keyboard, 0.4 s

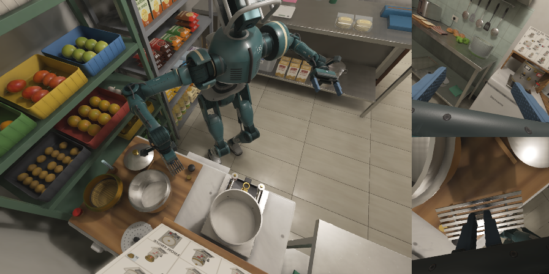R -211 772 366, -3 100 0, -55 -2 83, 13. L 549 655 653, -4 7 -100, -97 -25 2, 110. Base. Camera 863, -5 84 53, 100 6 0

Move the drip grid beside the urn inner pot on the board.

R> a4 f37 s7 q1 x13
